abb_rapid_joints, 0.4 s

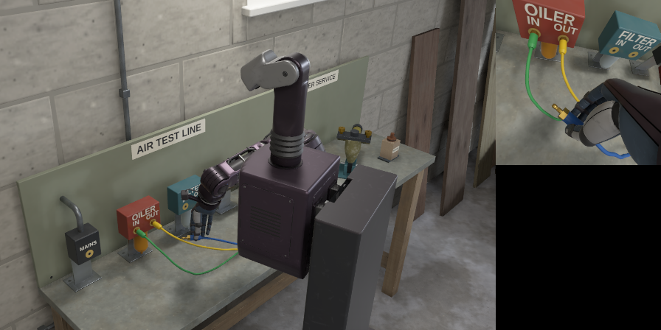R joints 56 61 -87 128 41 -77 123, 388 -176 168, -10 40 -91, 67 -65 -36, 11, tips 14 30 104, 17 53 106, 3 53 105, -11 48 103, -24 48 92. Torso joints 809. Base. Camera -324 861 1096, 41 -77 -48, -87 -48 3
MoveAbsJ [56.5,60.9,-87.0,127.6,41.2,-77.3,123.1], vmax, fine, tool0;
g_MoveTo 10.6;
Set_thumb [13.5,29.9,104.0];
Set_index [17.1,53.4,105.7];
Set_middle [3.2,52.7,105.4];
Set_ring [-10.7,48.1,102.6];
Set_little [-23.6,48.0,91.6];
Set_torso [809.3];
Set_base [0.0,0.0,0.0];

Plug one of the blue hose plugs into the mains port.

MoveAbsJ [68.9,43.0,-95.2,109.9,57.7,-71.5,144.6], vmax, fine, tool0;
g_MoveTo 0.0;
Set_thumb [14.8,46.5,97.8];
Set_index [16.8,42.3,102.3];
Set_middle [3.7,48.5,102.9];
Set_ring [-10.5,46.8,102.2];
Set_little [-23.5,47.9,91.7];
Set_base [0.2,0.1,0.0];
